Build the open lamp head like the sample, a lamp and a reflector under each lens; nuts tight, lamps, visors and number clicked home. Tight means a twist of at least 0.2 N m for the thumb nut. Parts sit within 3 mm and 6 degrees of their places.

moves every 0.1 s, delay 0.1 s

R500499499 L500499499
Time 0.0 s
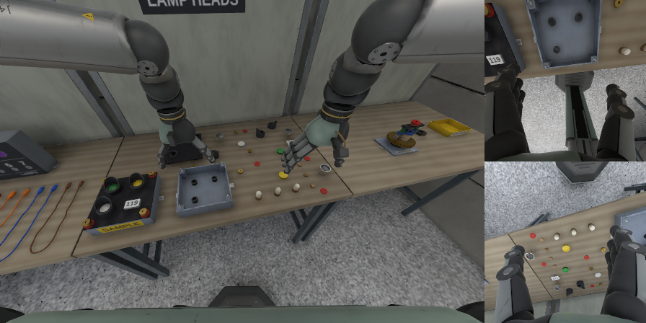C547 R550588327499600501400500499126t500425645i523574647m500574647r477574647e609506282 L458596338500600500600500501126t500576645i523426647m500426647r477426647e403505290

R500497499 L500497499
R500493499e499494502 L500493499e501494501
R499487498e499487502 L500487498e501487502
R499481498e499481502 L500481498e501482502
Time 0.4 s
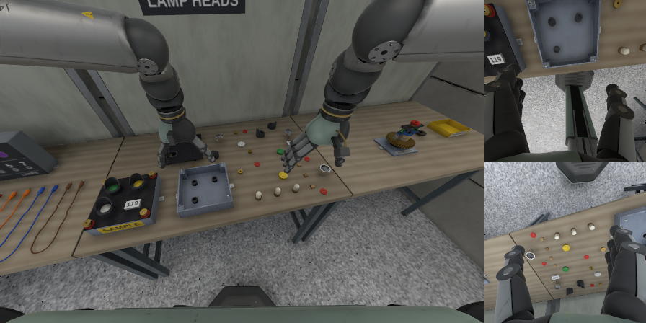C547 R550588327499600500400499499126t500425645i523574647m500574647r477574647e609506281 L458596338500600500600500501126t500576645i523426647m500426647r477426647e403505289

R500476498e498479501 L499476498e501479501
R500473499e498477500 L499473499e502477500
R500473499e498477500 L500474499e502478500
R500479499e498479501 L500479499e502480502
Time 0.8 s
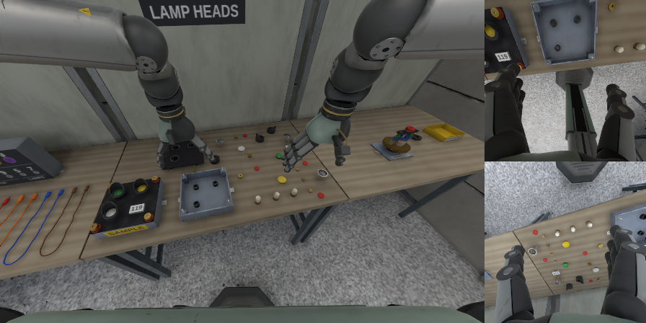C547 R550586327499600500400499499126t500425645i523574647m500574647r477574647e609506281 L458594338500600500600500501126t500576645i523426647m500426647r477426647e403506289

R500481499e499480502 L500480499e501481502
R500480499e499480502 L500480499e501480502
R499477499e499479502 L500477499e501479501
R499477498e499479502 L500478498e501480501
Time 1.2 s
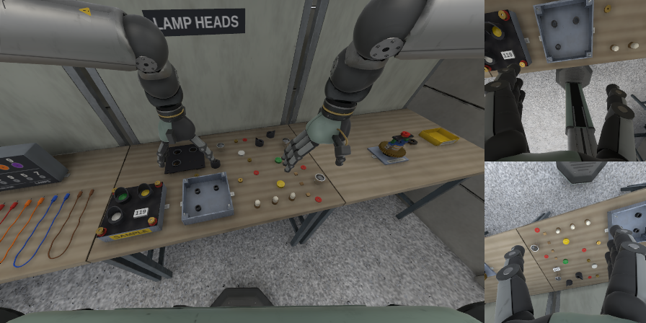C547 R550586327499600500400499499126t500425645i523574647m500574647r477574647e609506281 L458595338500600500600500501126t500576645i523426647m500426647r477426647e403506289

R500478498e499479502 L500478498e501480502
R500479498e499479502 L500479498e501479502
R500479499e499479502 L500478499e502479501
R500479499e498480502 L500479499e502480501
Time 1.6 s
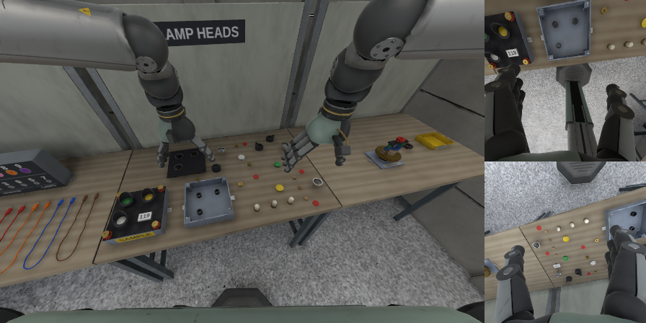C547 R550586326499600500400499499126t500425645i523574647m500574647r477574647e609505281 L458595338500600500600500501126t500576645i523426647m500426647r477426647e403505289

R500479499e498480502 L500480499e501481502
R499482499e499481503 L500482498e501482503
R499488498e500486504 L499488498e501485503
R500495498e500493503 L499495499e501493503
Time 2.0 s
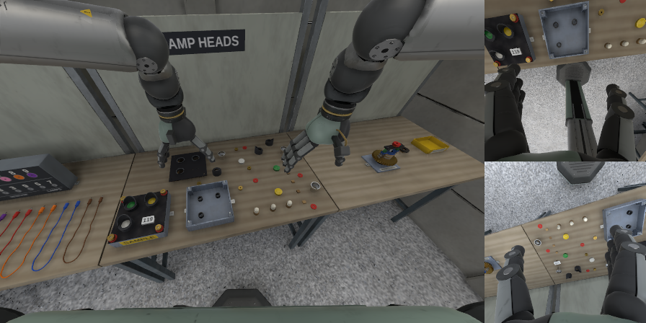C547 R549587327499600500400499499126t500425645i523574647m500574647r477574647e609506281 L458595338500600500600500501126t500576645i523426647m500426647r477426647e403506289

hold
R500499499 L500499499
hold
hold
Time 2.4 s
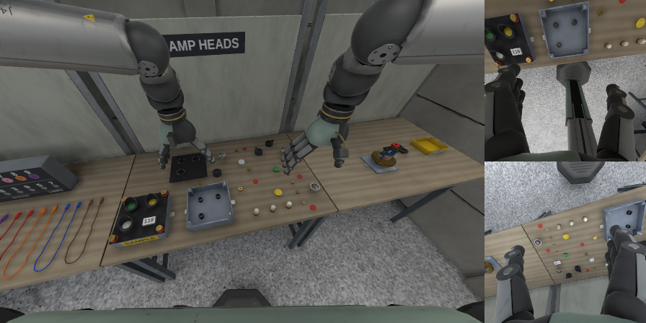C547 R550588327499600500400499499126t500425645i523574647m500574647r477574647e609506281 L458596338500600500600500501126t500576645i523426647m500426647r477426647e403506289

hold
B501500507
B502501520
B503503534
B504504547
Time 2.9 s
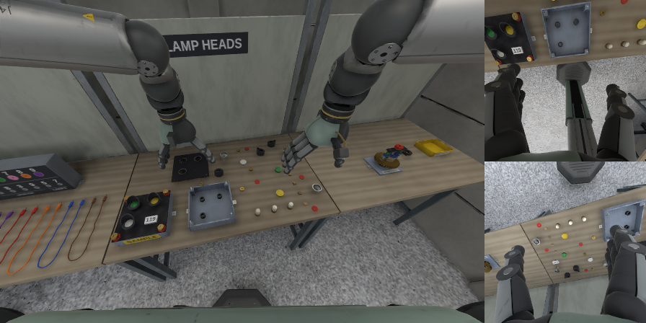C547 R549588327499600501400499499126t500425645i523574647m500574647r477574647e608506282 L458596338499600500600501501126t500576645i523426647m500426647r477426647e402506290

B506505559
B506505567
B506505571
B506505571
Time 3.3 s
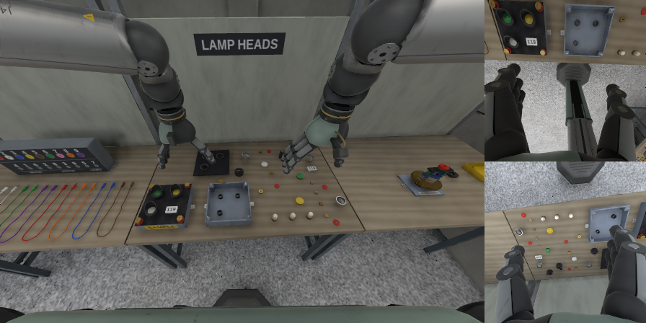C547 R549588326499600500400499499126t500425645i523574647m500574647r477574647e607506284 L458597338500600500600500501126t500576645i523426647m500426647r477426647e401506287

B507506569
B506505565
B505504556
B504503544
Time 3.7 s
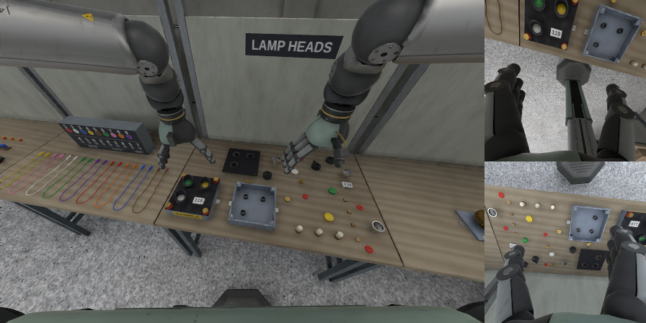C547 R550588326500600500400500499126t500425645i523574647m500574647r477574647e609506281 L458596338500600500600500501126t500576645i523426647m500426647r477426647e403505289

B503503531
B501501516
hold
hold
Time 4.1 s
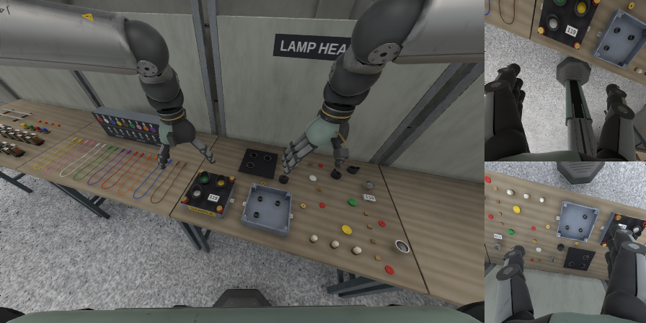C547 R550588326500600500400500499126t500425645i523574647m500574647r477574647e610506281 L458596337500600500600500501126t500576645i523426647m500426647r477426647e404505289

hold
hold
hold
hold
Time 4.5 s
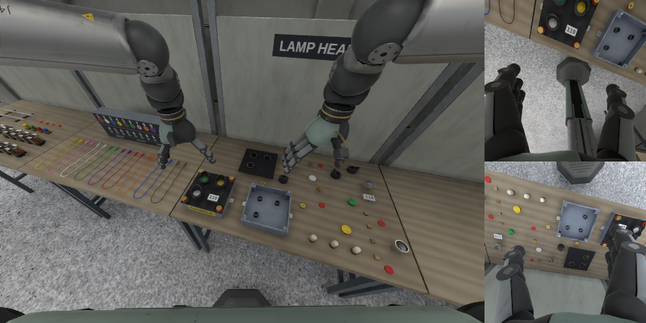C547 R549588327499600500400499499126t500425645i523574647m500574647r477574647e609506282 L458596338499600500600501501126t500576645i523426647m500426647r477426647e403506290

hold
hold
hold
hold
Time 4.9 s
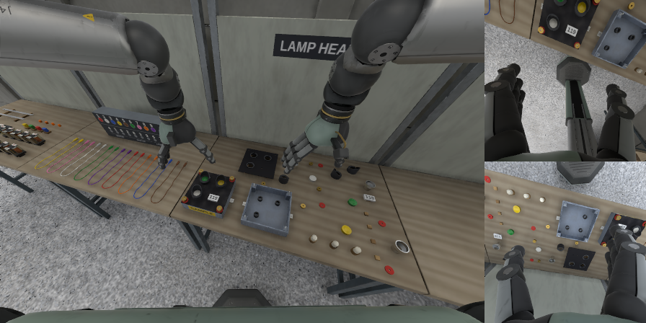C547 R550588326500600500400500499126t500425645i523574647m500574647r477574647e609506281 L458596338500600500600500501126t500576645i523426647m500426647r477426647e403506289

Ri500503499r500503499
Ri500511495r500511495
Ri500517491r500517491
Ri500521487r500521487
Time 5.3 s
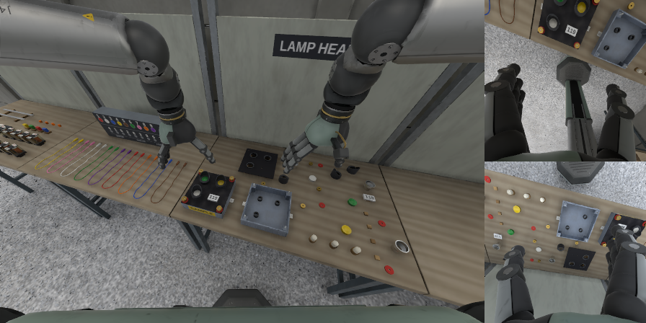C547 R550588327499600500400499499126t500425645i523580644m500574647r477580644e609506281 L458596338500600500600500501126t500576645i523426647m500426647r477426647e403506289

Ri500517489r500517489
Ri500512492r500512492
Ri500508494r500508494
hold
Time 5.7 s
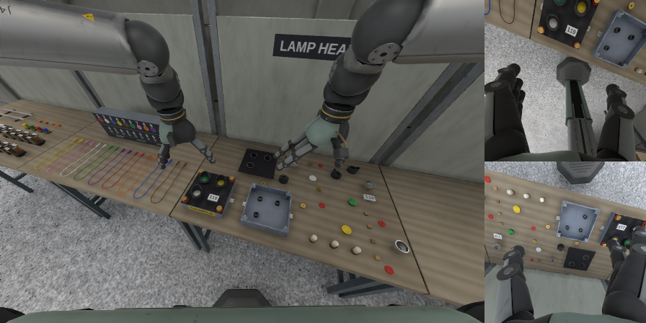C547 R550588326499600500400499499126t500424645i523599632m500574647r477599632e609506281 L458596338500600500600500501126t500576645i523426647m500426647r477426647e403506289

hold
Rt500504500m500496500 L492501496500499500500
Rt500507500m500493500e497496499 L480504492500498500500
Rt500510500m500490500 L467506488500497500500
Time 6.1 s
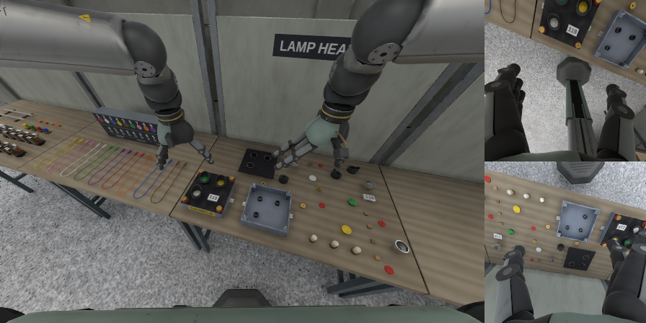C547 R549588326499600500400499499126t500426645i523603629m500571647r477603629e609506281 L456597337499600500600501502126t500576645i523426647m500426647r477426647e402506289

Rt500511500m500490500 L456508484500496500500
Rt500509500m500490500 L451510483500496500500
Rt500508499m500490499 L451510483500496500500
Rt500506499m500489499 L453509484500495500500e469513474
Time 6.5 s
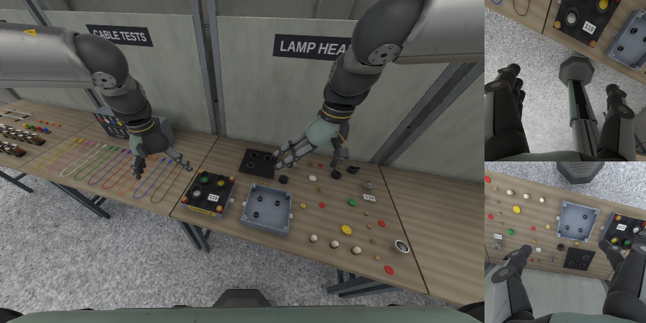C547 R550588326499600500400499499100t500439645i523603629m500557647r477603629e609505281 L435601330500600500600500509126t500576645i523426647m500426647r477426647e384512278

Rt500506500m500489500 L454509484500495500500
Rt500507500m500489500 L454509483500496501500
Rt500508500m500489500 L454510483500496501500
Rt500509500m500488500 L460508485499496500500
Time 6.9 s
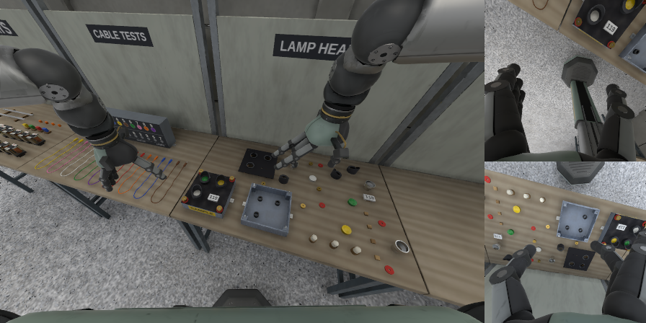C547 R550588327499600500400499499083t500445645i523603629m500546647r477603629e609505281 L417605325500600500599500515126t500576645i523426647m500426647r477426647e374518269

Rt500509500m500488500 L469506488499497500500
Rt500509500m500490500 L481504493500498501500e493506490
Rt500509500m500495500 L493501497
Rt500509500m500497500
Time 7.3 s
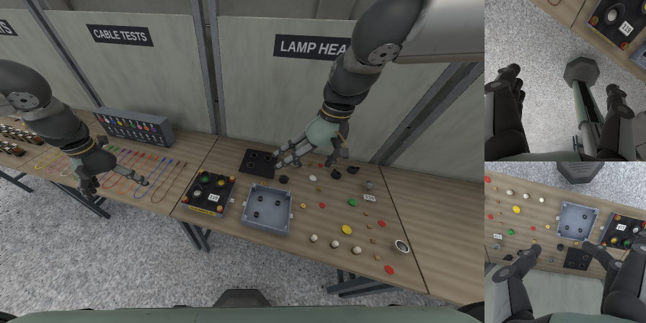C547 R550588327500600500400500499061t500454645i523603629m500533646r477603629e610505281 L405608321501600500598499519126t500576645i523426647m500426647r477426647e367525260

Rt500509500m500498500
Rt500510500
Rt500505499i500499500m500491498r500499500
Rt500517496i500497503m500473492r500497503
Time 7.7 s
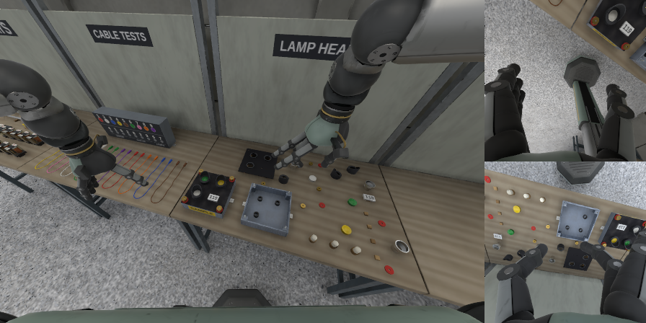C547 R550588327499600500400499499049t500464645i523603629m500531646r477603629e609505281 L405608321500600500598500519126t500576645i523426647m500426647r477426647e366525260

R500498497t500502500i500500499m500501501r500500499 L501498497
Rt500501500m500509502
Rt500496501 L501498498
Ri500504496m500507501r500504496
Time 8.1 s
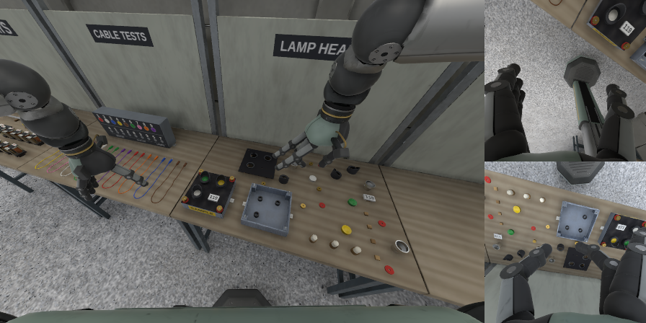C547 R550588326500600500400500499039t500469644i523599632m500526646r477599632e609505281 L405608321500600500598500519126t500576645i523426647m500426647r477426647e367525260

Ri500504496r500504496
Ri500504496r500504496
R502500499
R505499499
R509499500501502500500
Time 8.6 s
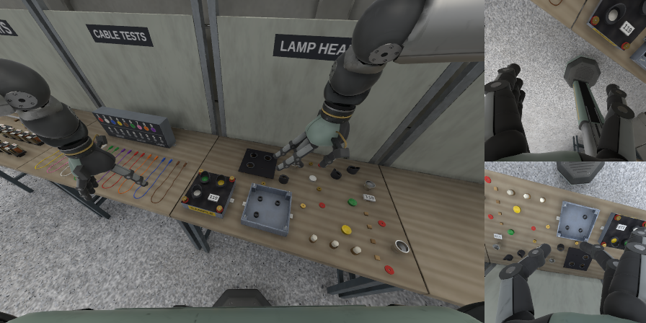C547 R550588326500600500400500499044t500468645i523599633m500530647r477599633e609505281 L405608321500600500598500519126t500576645i523426647m500426647r477426647e367525259

R513499500502503499500i500504496r500504496e503497493
R518499501502503499500e504496491
R521498501502503499500e506497490
R525498501502504499500e507498488
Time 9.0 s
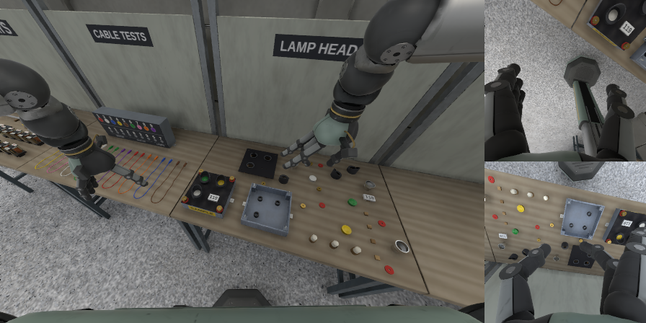C547 R556587327501600503400501503044t500468645i523598633m500530647r477598633e611504277 L405608321500600500598500519126t500576645i523426647m500426647r477426647e367525259

R528498501502505498500i500504496r500504496e508498486
R531498501503505498500e510499484 L501499499
R534498500503506499500e512499481
R536499497503506499500e513501480
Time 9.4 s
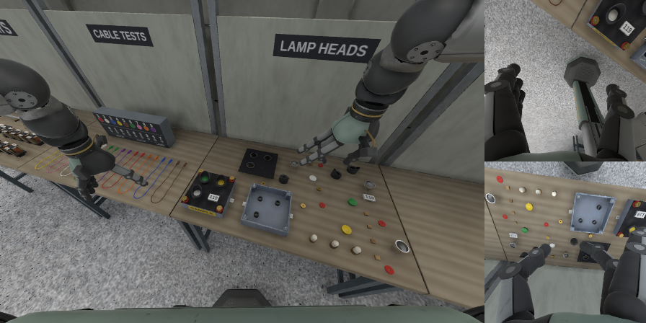C547 R568587329503600506401502510044t500468645i523598633m500530647r477598633e616503271 L405608321500600500598500519126t500576645i523426647m500426647r477426647e367525259

R538501495503507499500i500504496r500504496e514502479
R539503494502507500500i500506494e515504477
R540504492502507500500e515506476
R539506490502507501500e515508475
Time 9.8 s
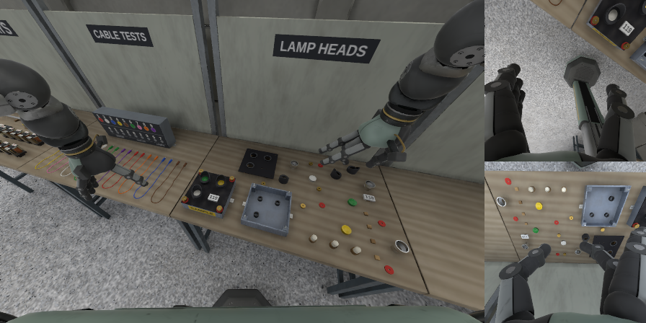C547 R587588327504599510402502522044t500468645i523599633m500530647r477598633e625506257 L405608321500600500598500519126t500576645i523426647m500426647r477426647e366525260

R537509487501506501500i500504496r500504496e516510475
R536512485501506502500e516513476
R532516484501506503500e517516476
R529519482501505503500e516519477
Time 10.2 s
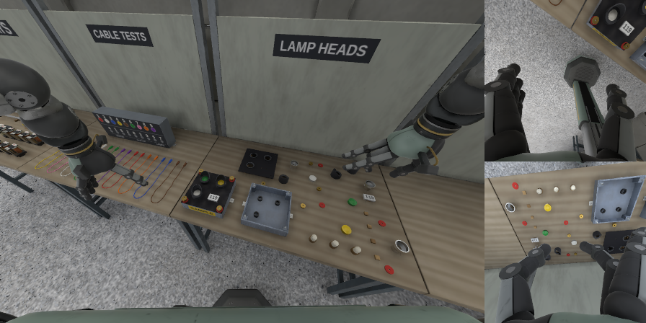C547 R601592322501599511405498530044t500468645i523599633m500530647r477597634e630510248 L405607321500600500598500519126t500576645i523426647m500426647r477426647e366525260

R525523481500504504500r500504496e516522478
R519525483500503505500i500504496e514523481
R515528485500502505500e514526483
R511529487501500505500e513528486
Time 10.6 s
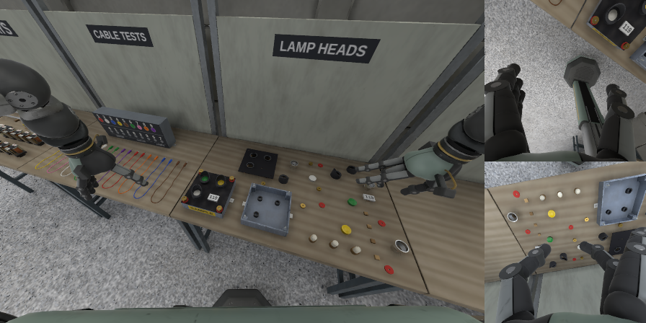C547 R611603315495599512407491535044t500468645i523598633m500530647r477597634e637520238 L405607321500600500598500519126t500576645i523426647m500426647r477426647e366525260

R506530488501499505500r500504497e511529490
R500531490500498505500i500504496e511530493
R495533491500496505500e510532496
R491533494501495505500r500504496e508534500
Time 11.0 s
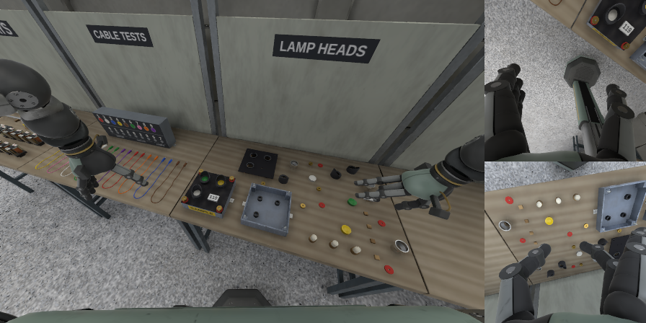C547 R613617311486598512407483533044t500468645i523598633m500530647r477599633e643533233 L405608321500600500598500519126t500576645i523426647m500426647r477426647e366525260

R485533496501494505500e507534503
R480533497500492505500i500504496r500504497e506535509
R477532498500491505500i500506494r500503498e504532512
R475529499501490504500r500504496e502529514
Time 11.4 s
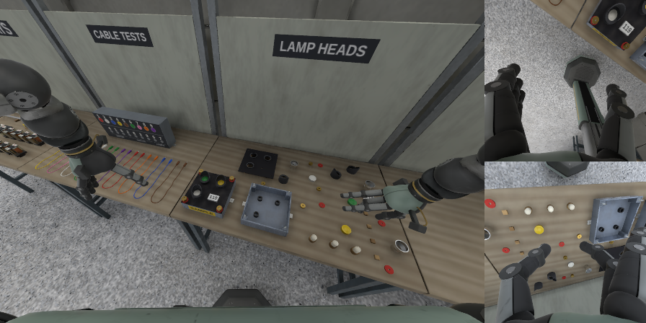C547 R606632310477597511406475523044t500468645i523598633m500530647r477601631e646547233 L405608321500600500598500519126t500576645i523426647m500426647r477426647e366525260

R473527499501489502500r500501499e501527517
R472524500501487502500i500504496r500502498
R473523500500487501500
R474521500501487500500e498519523
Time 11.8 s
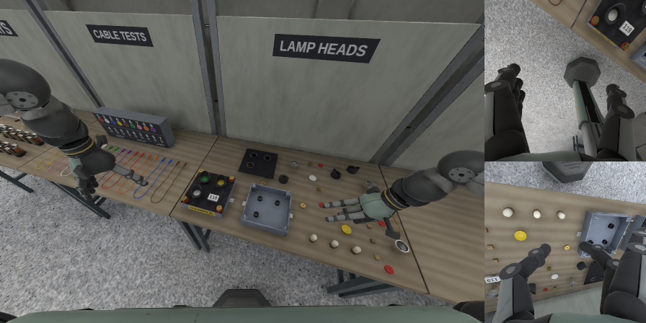C547 R594643310472596507404472506044t500468645i523599632m500530647r477601631e646558240 L405607321500600500598500519126t500576645i523426647m500426647r477426647e366525260

R475519500501487499500e497515524
R477515500501486498500e496508526
R479514500501486498500i500504496e495505526
R483512499502486497500e494502525
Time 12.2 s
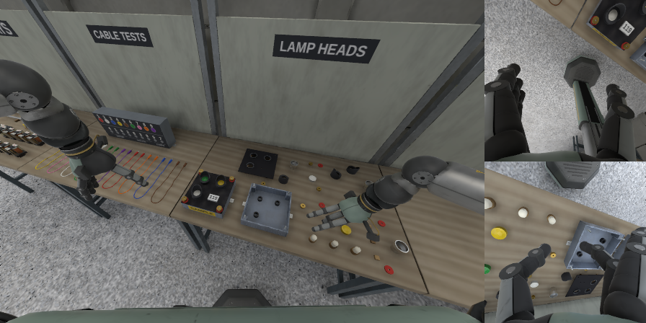C547 R584652311473596502405474486044t500468645i523598633m500530647r477601631e645565250 L405608321500600500598500519126t500576645i523426647m500426647r477426647e366525260

R487511498502487496500e494500523
R490510499501487495500e493497525
R493509500501488495500i500504496e493496523
R496507500501489495500e493497520
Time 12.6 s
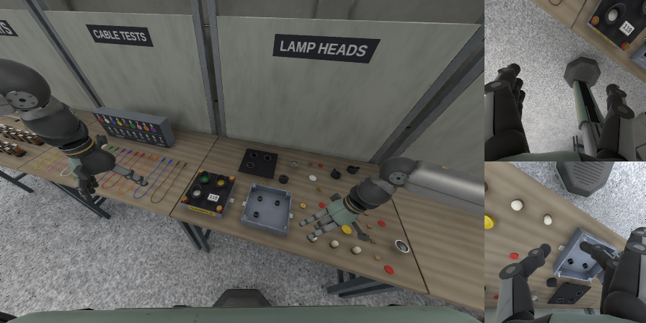C547 R578657311479598499408480466044t500468645i523598633m500530647r477601631e642564260 L405607321500600500598500519126t500576645i523426647m500426647r477426647e366525260

R499506499502489494500e493494519
R501505499502490494500e493492518
R502503500501491495500i500504496e494492515
R504502500501492495500e494492514
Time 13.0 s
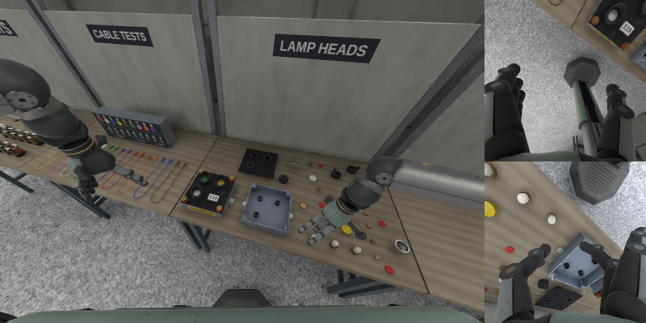C547 R578660311488599499413489452044t500468645i523598633m500530647r477601631e640561268 L405607321500600500598500519126t500576645i523426647m500426647r477426647e366525260

R505502501501493495500e494492514
R506501500501494495500e495493512
R506501500501495495500i500504496e495493510 Le502498502
R505500500501495496500e495492509
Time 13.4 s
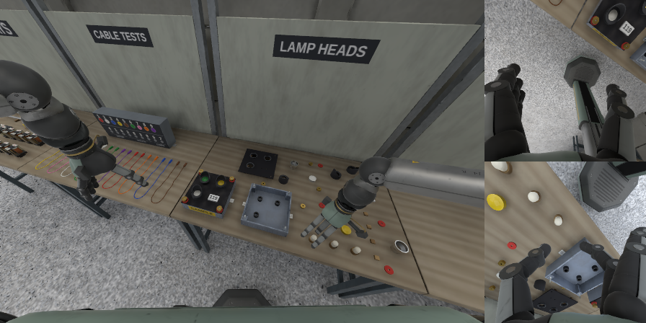C547 R581661312495600499418496443044t500468645i523598633m500530647r477601631e638559272 L405608321500600500598500519126t500576645i523426647m500426647r477426647e366525260

R504500500501496497500e496493507
R504499500500497498500
R503499499500498498500i500504496
hold
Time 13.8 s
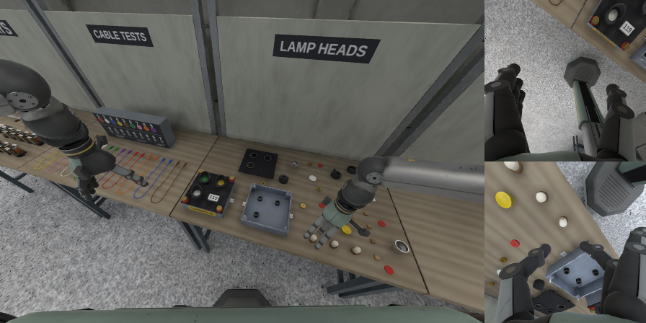C547 R583661312499600500421499439044t500468645i523597634m500530647r477601631e636556275 L405608321500600500598500519126t500576645i523426647m500426647r477426647e366524260

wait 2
Ri500504497
R500500499
R500500500
Ri500504496
hold
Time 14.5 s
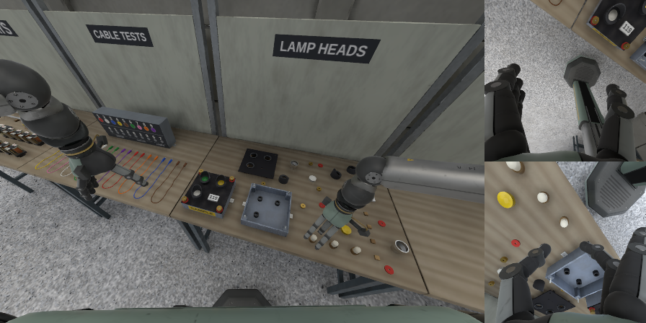C547 R583661313500600500421500438044t500468645i523599632m500530647r477601630e636556275 L405608321500600500598500519126t500576645i523426647m500426647r477426647e366524260

Ri500504497
Ri500503498
R500502499i500504496
R500508499i500501499
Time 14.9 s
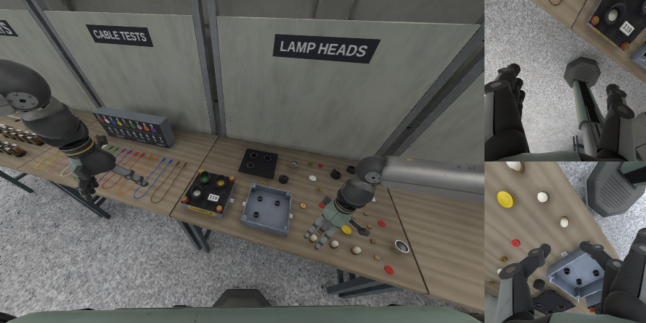C547 R583661313500600500421500438044t500468645i523602630m500530647r477601630e636556275 L405608321500600500598500519126t500576645i523426647m500426647r477426647e366524260

R501514499i500502498
R501517498
R500516499
R499517499e499512503
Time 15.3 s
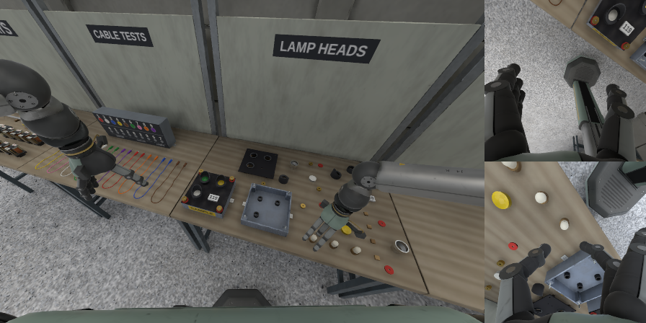C547 R583668313500600500421500438044t500468645i523601631m500530647r477601630e635558277 L405608321500600500598500519126t500576645i523426647m500426647r477426647e366524260

R500517499
R500516498
R500516499
R500517498
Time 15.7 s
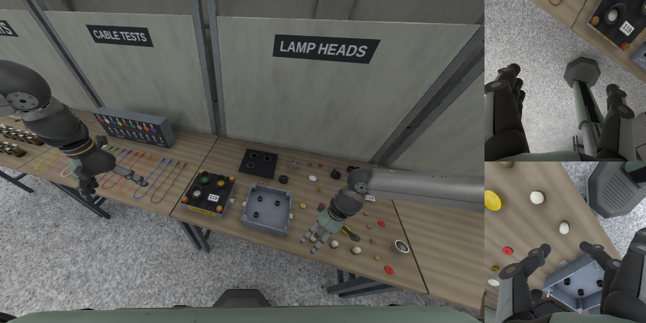C547 R583676313500600500421500438044t500468645i523601631m500530647r477601630e634564279 L405608321500600500598500519126t500576645i523426647m500426647r477426647e366525260

R500516499
R500516499
R500516499
R500516498
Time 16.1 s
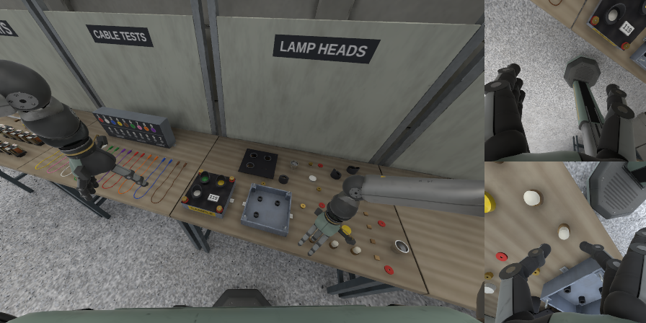C547 R583684313500600500421500438044t500468645i523601631m500530647r477601630e632567281 L405608321500600500598500519126t500576645i523426647m500426647r477426647e366525260

R500514499
R500508499
hold
hold
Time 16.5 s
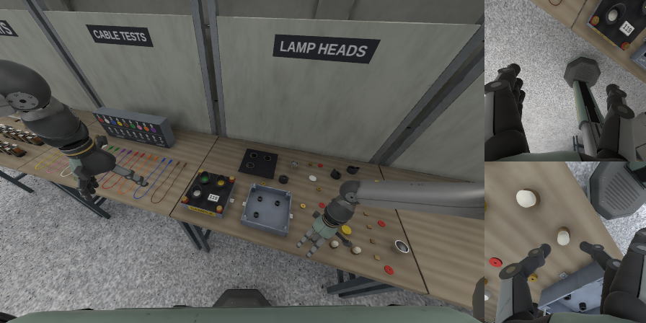C547 R583688312500600500421500438044t500468645i523601631m500530647r477601630e631569281 L405608321500600500598500519126t500576645i523426647m500426647r477426647e366525259

hold
R501503501t500502500i500502498m500497500r500501499
R502508503t500504500m500495500
R501514502m500495500
R501517500t500504500i500502498m500495500
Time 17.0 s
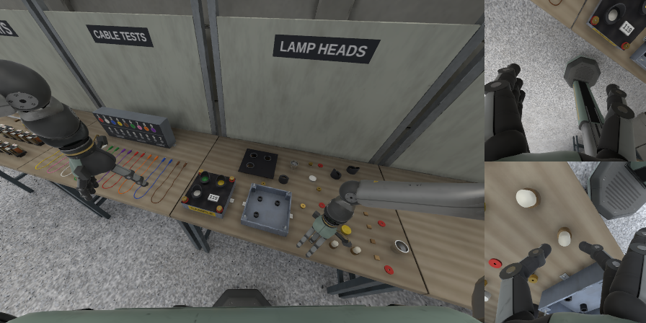C547 R583690313500600500421500438041t500469645i523601631m500528647r477601631e631570282 L405608321500600500598500519126t500576645i523426647m500426647r477426647e366525260

R500515499t500504500m500495500
R500510499t500504500m500495500
R500505499t500504500m500495500
Rt500504500m500495500
